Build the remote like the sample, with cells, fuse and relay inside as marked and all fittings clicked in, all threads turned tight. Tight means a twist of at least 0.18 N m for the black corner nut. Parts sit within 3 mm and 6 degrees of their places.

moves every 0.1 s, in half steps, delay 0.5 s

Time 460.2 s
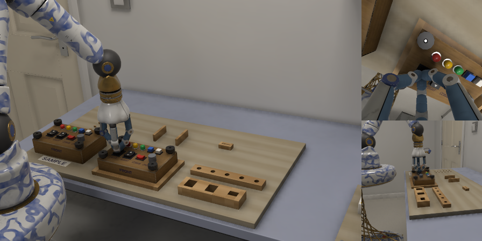C526 R440672564499600501587501451000t500493644i505503644m495503644e386552547

R513518516t500511494i485492490m515492490
R503524505t500510494i487492491m513492491
R500524500t500504498i494496496m506496496
R498526501t500502499i497498499m503498499
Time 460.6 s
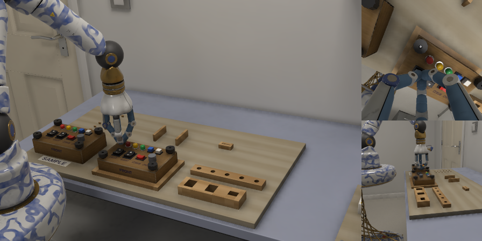C526 R443668569500600500589500455000t500493644i505503644m495503644e385552548

R498528501i497499499
hold
hold
R498506501
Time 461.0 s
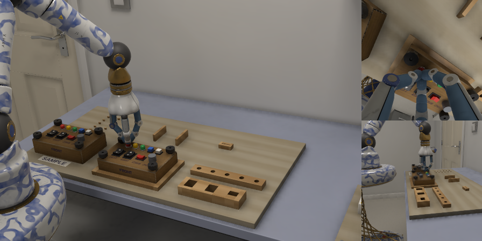C526 R446671573500600500591499459000t500493645i506503644m495503644e388556552

R500486500498494501500
R510480493500472500500t500504498i495498498m505498498
R520484487500452500500t500505498i494497497m506497497
R527496486500444500500t500506497i493496496m507496495
R523506488500450500500t500507497i492495495m508495495
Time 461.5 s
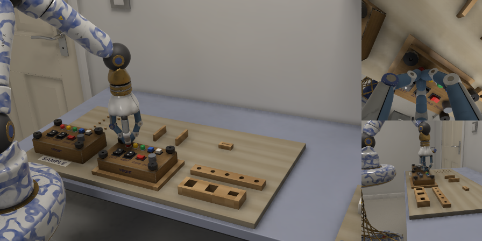C526 R446671573501600500591500459000t500492645i506503643m494502643e388556553

R511516492500470500500t500507496i491495494m509495494
R504524495t500508496i490494494m510494494
R500526500t500509495i489494493m511494493e505512518
R497526499t500504498i495498498m505498497
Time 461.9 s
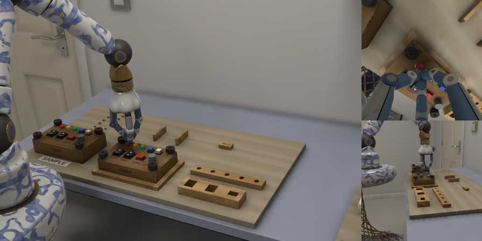C526 R448668571500600500597500477000t500492645i507504645m494503645e390554549

R497526499t500503498i497499499m504498498
Rt500503499
R499524498498500501500
hold
